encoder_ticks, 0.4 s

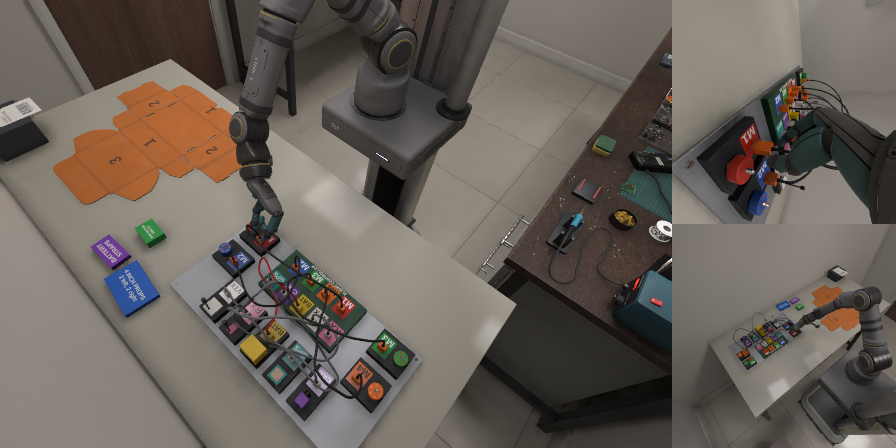R joints 22 39 15 111 -99 -37 -7, 528 60 62, 59 5 -81, -3 100 3, 7, tips 12 25 105, 13 54 106, 6 36 63. Torso joints 581. Base. Camera 748 437 696, -45 -36 -82, -67 74 5
2300,2495,2224,3311,921,1629,1973,7,12,25,105,13,54,106,6,36,63,581,0,0,2048

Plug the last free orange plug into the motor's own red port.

2301,2494,2225,3314,923,1629,1970,0,13,32,104,14,46,104,6,36,63,581,0,0,2048
